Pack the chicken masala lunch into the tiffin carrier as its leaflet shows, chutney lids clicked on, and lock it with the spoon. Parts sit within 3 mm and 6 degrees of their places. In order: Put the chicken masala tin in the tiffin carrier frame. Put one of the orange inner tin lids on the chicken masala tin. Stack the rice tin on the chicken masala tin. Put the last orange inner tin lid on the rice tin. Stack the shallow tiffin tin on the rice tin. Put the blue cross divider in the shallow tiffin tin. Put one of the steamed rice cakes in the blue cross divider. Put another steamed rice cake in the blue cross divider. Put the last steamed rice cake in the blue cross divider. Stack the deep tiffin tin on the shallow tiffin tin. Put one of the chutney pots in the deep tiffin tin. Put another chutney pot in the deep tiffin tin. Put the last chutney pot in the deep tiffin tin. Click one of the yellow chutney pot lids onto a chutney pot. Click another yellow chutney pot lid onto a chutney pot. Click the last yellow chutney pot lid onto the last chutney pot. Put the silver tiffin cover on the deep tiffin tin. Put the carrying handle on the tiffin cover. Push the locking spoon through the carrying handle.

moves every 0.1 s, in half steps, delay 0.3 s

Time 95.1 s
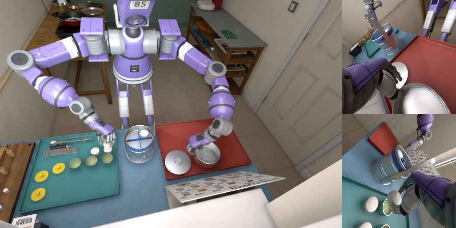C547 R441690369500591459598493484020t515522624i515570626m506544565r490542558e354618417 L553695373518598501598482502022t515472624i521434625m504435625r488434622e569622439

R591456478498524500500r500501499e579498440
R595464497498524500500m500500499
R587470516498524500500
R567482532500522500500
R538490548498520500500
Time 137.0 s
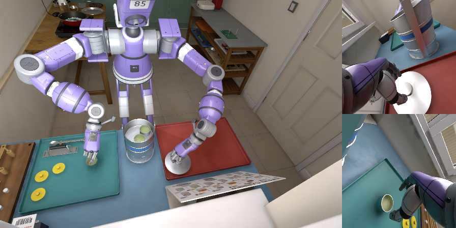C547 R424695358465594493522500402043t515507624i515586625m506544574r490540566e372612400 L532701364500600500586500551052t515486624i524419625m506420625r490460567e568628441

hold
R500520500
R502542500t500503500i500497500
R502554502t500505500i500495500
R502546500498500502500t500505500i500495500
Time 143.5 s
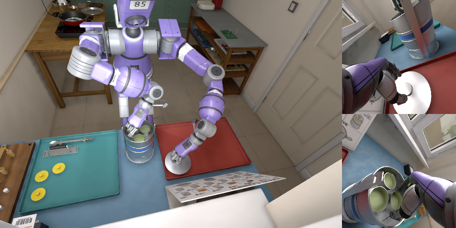C547 R471670381465593512467500405038t515510624i515584625m506543571r490541562e430591392 L532701364500600500586500551052t515486624i524419625m506420625r490460567e569627440

R428458449496478489500t500507500i500494500
R413482449496476489500t500502500i500496500
R404510455499478487500t500499500i500498500e365510518
R396530462499478487500t500504499i500494499m500500499r500500499e360522528
R392548469499478487500t500502500i500499500m500499500r500499500e364536537
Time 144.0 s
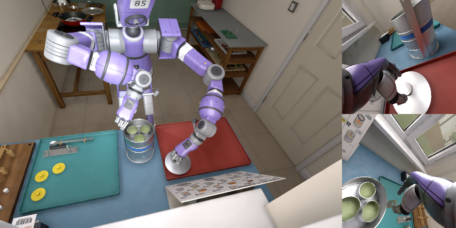C547 R462653373470595506480500402016t515525624i515569626m506544574r490540566e411579393 L532701364500600500586500551052t515486624i524419625m506420625r490460567e568627440

R397556476500480490500t500503499i500497499m500500499r500499500e371556542
R401562477500482490500t500500501i500502500m500500501r500500501e375574551
R400562473500482490500e379582565
R398564472500480490500e393576574
R396564470501480488500e409570584
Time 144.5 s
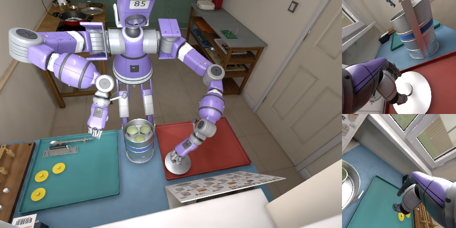C547 R436662363479598500499500400011t515528624i515565625m506543574r490540566e377587401 L531701364500600500586500551052t515486624i524419625m506420625r490460567e568627440

R400562469501480488500e429558578
R398562469501482488500e445544571
R400564469500482490500e460530559 L500500500
R404564470502480490500e474524543
R406570472503480488500
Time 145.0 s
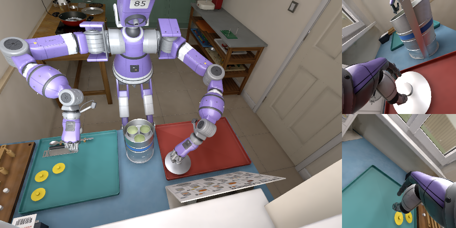C547 R411678356489599498517500401012t515528625i515566625m506543575r490540567e352605420 L532701364500600500586500552052t515486624i524419625m506420625r490460567e568627440

R416570475502482490500
R439560482499488494500
R468546489501492496500
R487528495
R497510497
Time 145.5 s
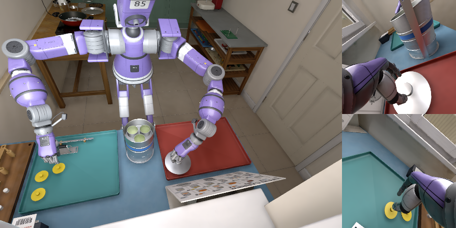C547 R387695349498600500533501406012t515528625i515566625m506543575r490540567e346611428 L531701364500600500586500551052t515486624i524419625m506420625r490460567e569627440

hold
hold
R500520500
R500542500t500505499i500498500
R500552500t500507499i500496500
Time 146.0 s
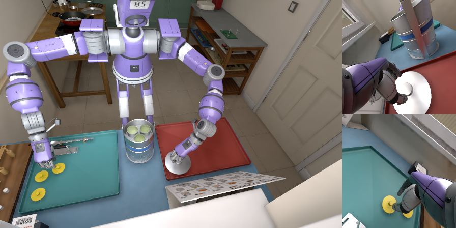C547 R383702348500600500536500407012t515528625i515566625m506543575r490540567e347612426 L532701364500600500586500551052t515486624i524419625m506420625r490460567e569627440

R500546500498502500500
R502528500t500504500i500496500
Rt500503500i500496500
R500502500t500503500i500496500
Rt500502499i500498499m500500499r500500499
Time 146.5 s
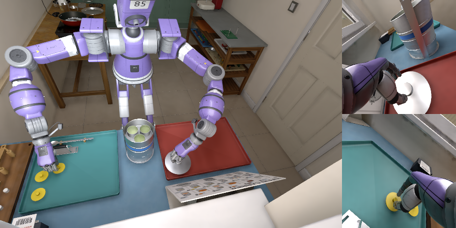C547 R383710348500600500536500407005t515533624i516563625m506543575r490540567e350615423 L532701364500600500586500551052t515486624i524419625m506420625r490460567e568627440

Rt501508497i502492497m500500497r500500498
Rt501514495i502486495r500500497
Rt501515495i502484495m500500497r500500497
Rm500500497r500500497
R500488500500498500500t502515495m500500497r500500497
R504466501i503485494m500500497r500500497e488494518
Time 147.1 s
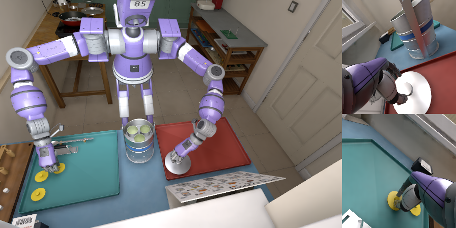C547 R383712348500600499535500407001t515536624i516560625m506544573r490540565e350616422 L532701364500600500586500551052t515486624i524419625m506420625r490460567e568627440

R520446503500492500500m500500497r500500497e485490521
R544436506500482500500
R570432508500472500500m500500497r500501497
R588434510502468500500
R599436515502464500500i502486495m500500497
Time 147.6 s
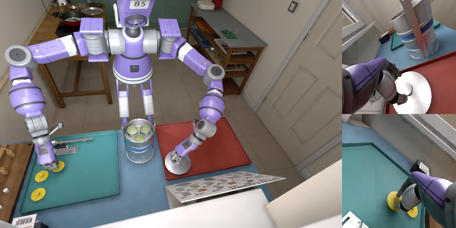C547 R384706348500600499538500407001t515536624i516559625m507544568r490540560e348615425 L531701364500600500586500551052t515486624i524419625m506420625r490460567e568627440

R603438515500464498500r500501499
R601442515500464498500
R603440515500462500500m500501499r500501499e525480465
R601440515500462500500e530476460
R603440515500464500500
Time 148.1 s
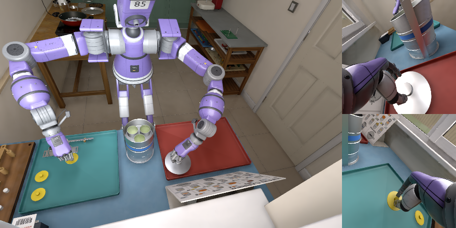C547 R403691351499600500560500420001t515536624i517559625m507544564r490541557e349611423 L532701364500600500586500551052t515486624i524419625m506420625r490460567e569627440

R604440513502464498500
R604440513502464498500
R604444513500464500500
R607446518500462500500e561474450
R605454524500462500500
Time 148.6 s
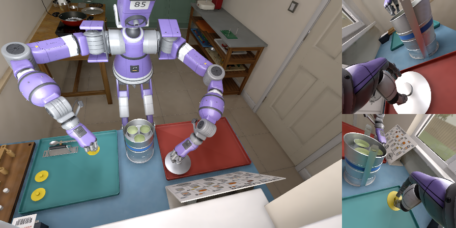C547 R433674355500600500584500446001t515536624i517559625m507545563r490542556e357606413 L532701364500600500586500551052t515486624i524419625m506420625r490460567e569627440

R608464531500464498500
R606480541500464500500
R601488544500464500500e568494462
R585500542500470500500e562498469
R562510533500476500500t503515494r500501500e548504478
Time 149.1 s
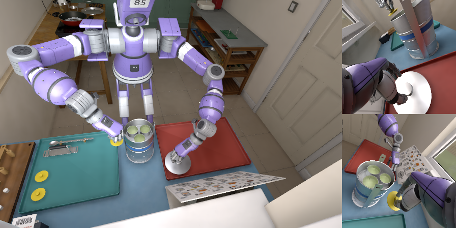C547 R460661360500600500597500476001t515536624i517559625m507545563r490542556e372602400 L532701364500600500586500551052t515486624i524419625m506420625r490460567e568626440

R538508521500484498500
R518518510
R507512504500496498500
hold
hold
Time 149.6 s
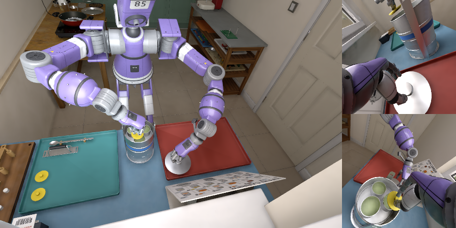C547 R478661369500600499600500499001t516536624i517559625m507545563r490543556e387602393 L532700364500600500586500552052t515486624i524419625m506420625r490460567e569627440

hold
R502514498
R503528497
R502536498
R500534500
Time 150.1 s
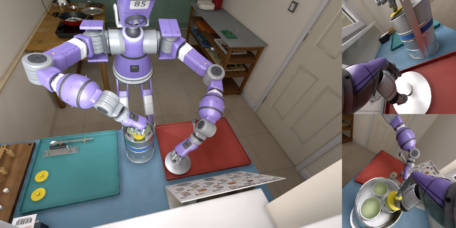C547 R480663370500600500600500502001t516536623i517559625m507545563r490543556e387603393 L532701364500600500586500551052t515486624i524419625m506420625r490460567e569627440

R500528500
R500520500
R498520500
R498526500
R498528500t500516495
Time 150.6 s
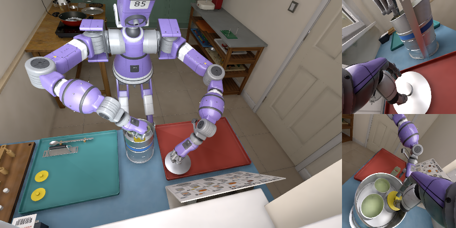C547 R480670369501600500600499502001t516536623i517559625m507545563r490543556e388607392 L532701364500600500586500551052t515486624i524419625m506420625r490460567e569627440

hold
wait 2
R498516502502500502500e507498497
R498508502
R498500502
R500496502t501512496i501489496
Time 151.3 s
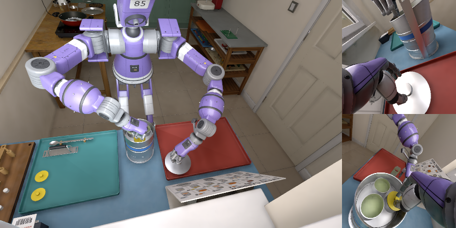C547 R480670369501600500600499502001t516535624i517558625m507545563r490543556e388608392 L531700364500600500586500551052t515486624i524419625m506420625r490460567e568627440

Rt500504499i500496499
R500500500t500499500i500500499
Rt500498500i500501500
Rt500498500i500501500
Rt500498500i500502500
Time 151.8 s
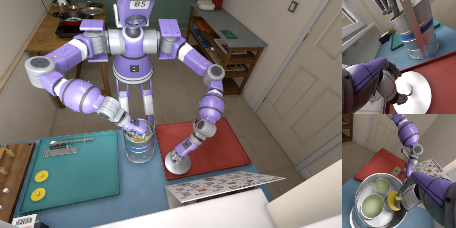C547 R480670370500600500600500502002t515536624i516560625m507545563r490543556e389607392 L532701364500600500586500551052t515486624i524419625m506420625r490460567e569627440

Rt500497500i500502500
Rt501498500
R500496500t501497500i500502500m500501503r500498504
R500482500t500497500i499503500m500500506r500499505
R496466499500502500500m500499505r500499505
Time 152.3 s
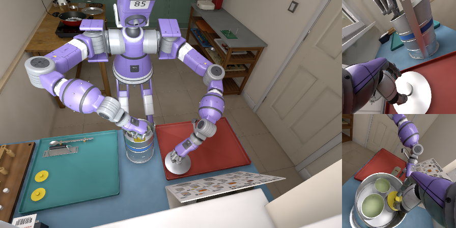C547 R480670370500600500600500502007t515531624i516563625m507545563r490543556e388607392 L532700364500600500586500551052t515486624i524419625m506420625r490460567e569627440

R479464493500506500500t499498500m500498507r500499505
R456470486500512500500m500499505r500499505
R428484475500518500500m500499504r500499504e443486526
R407494468500520500500m499500502e430492535
R395506468502522500500e427500541
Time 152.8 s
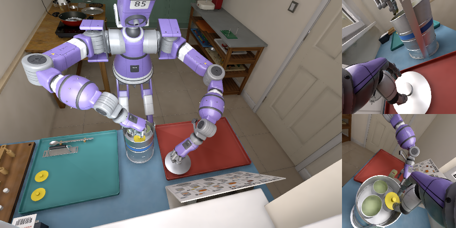C547 R478664369500600500600500499012t515528624i516566625m507543571r490541563e387604393 L532701364500600500586500551052t515486624i524419625m506420625r490460567e569627440

R393514467502522500500m500501501
R395524468500522502500
R397528468500522502500
R394534470500524500500
R396538470500524500500
